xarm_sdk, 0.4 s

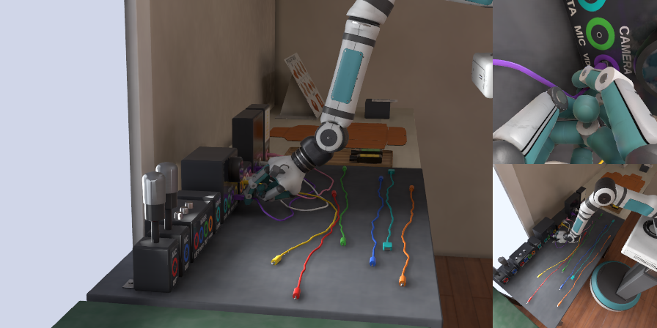R 689 209 30, 75 0 -66, 21 -95 23, 23, tips 0 24 114, 10 -5 146, 5 10 144, 19 -14 93, 24 8 72. Base. Camera 360 1984 519, 19 -96 -21, -98 -19 0
arm.set_servo_cartesian([688.9, 209.4, 29.5, 160.6, -45.7, 26.5])
arm.set_gripper_position(121)
arm.move_thumb(0.0, 23.5, 113.7)
arm.move_index(9.9, -4.9, 145.8)
arm.move_middle(5.0, 9.6, 144.0)
arm.move_ring(19.1, -13.5, 93.4)
arm.move_little(23.9, 7.7, 72.2)
base.move(0.0, 0.0, 0.0)

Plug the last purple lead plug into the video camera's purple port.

arm.set_servo_cartesian([699.7, 210.6, 33.2, 160.2, -46.2, 26.8])
arm.set_gripper_position(166)
arm.move_thumb(0.0, 32.4, 90.5)
arm.move_index(13.7, -4.6, 146.6)
arm.move_middle(7.8, 12.7, 148.4)
arm.move_ring(12.0, -16.9, 93.0)
arm.move_little(21.0, 6.7, 91.9)
